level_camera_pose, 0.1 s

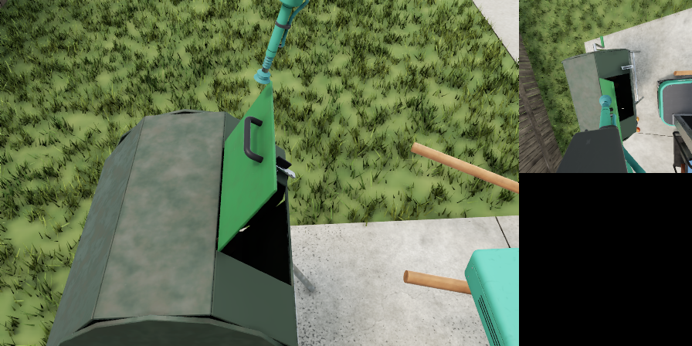R -29 516 759, -34 94 0, 94 34 0, 40. Camera 1193, -5 71 70, 100 6 0
R493629440466594500594534500040

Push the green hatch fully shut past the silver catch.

R488636440466594500594534500040
